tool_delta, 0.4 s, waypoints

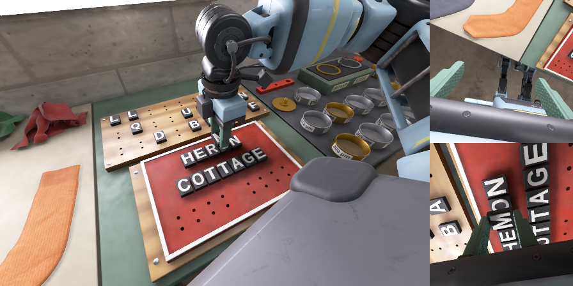R 11 292 286, 0 100 1, 45 0 -89, 37. L -303 35 -32, 0 100 0, 79 0 61, 110. Base. Head -38 48. Camera 1169, 0 74 67, 100 0 0

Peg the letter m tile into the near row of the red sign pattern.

R388596499499500500490 L500500500 B500500500
